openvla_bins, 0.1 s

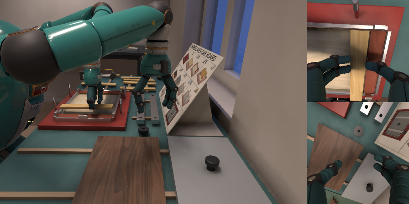R 4 9 598, -3 94 35, 84 -16 51, 71, tips 0 -45 145, 12 44 146, -12 44 147. L -215 17 774, -2 92 38, 4 38 -92, 27, tips 0 23 130, 12 -21 130, -12 -21 131. Base. Camera 1178, 4 -93 -36

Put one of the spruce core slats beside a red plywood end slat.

128 128 128 128 128 128 144 128 128 128 128 128 128 128 128 128 129 133 130 127 127 130 24 128 128 128 128 128 128 128 128 128 128 128 128
